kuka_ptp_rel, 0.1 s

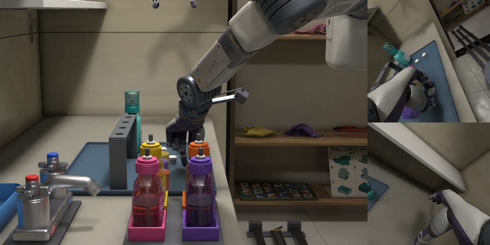R joints 83 50 -50 106 -115 100 -137, 569 -258 393, 0 0 -100, 100 0 0, 96, tips 15 -12 123, 21 106 124, 4 106 125, -13 107 122, -28 104 102. L joints 86 63 -123 112 94 -20 -28, 443 210 30, 1 -3 -100, -42 91 -3, 29, tips 15 -25 125, 24 -69 125, 6 -69 125, -10 -40 66, -21 -39 60. Torso joints 719. Base. Camera 244 1483 377, 16 -97 -19, -99 -17 0

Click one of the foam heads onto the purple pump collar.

L: PTP_REL {A1 -0.21, A2 -0.11, A3 -0.07, A4 -0.07, A5 -0.26, A6 0.24, A7 0.16}
L: GRIP(19.0)
L: SET_thumb({thumb_x 0.1, thumb_y -1.3, thumb_z 0.0})
L: SET_index({index_x 0.0, index_y 1.6, index_z -0.6})
L: SET_middle({middle_x 0.0, middle_y 1.7, middle_z -0.6})
